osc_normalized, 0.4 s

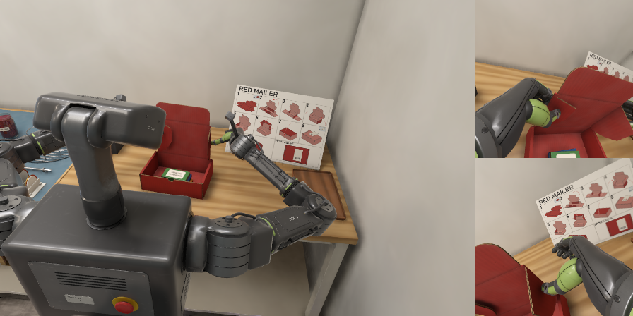R 623 -149 990, 49 71 -51, 82 -57 0, 70, tips 12 4 124, 21 89 125, 4 89 125, -13 90 122, -27 90 109. L 630 79 996, 7 -86 -51, -100 -8 -1, 1, tips 14 -37 123, 21 -52 125, 4 -54 125, -12 -56 121, -27 -51 109. Base. Camera -355 -233 1587, 82 1 -57, 7 -100 7

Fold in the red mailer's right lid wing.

[0.064, 0.068, -0.019, 0.009, -0.004, 0.430, -1.00, 0.024, -0.121, -0.030, 0.000, 0.086, 0.000, 0.000, 0.110, 0.002, 0.000, 0.099, 0.000, 0.000, 0.073, -0.030, -0.090, -0.002, -0.013, 0.004, -0.218, -0.003, 1.00, 0.000, 0.000, 0.000, -0.004, 0.005, -0.006, 0.000, 0.000, 0.000, 0.000, 0.000, 0.000, 0.000, 0.000, 0.000, 0.000, 0.000, 0.000]
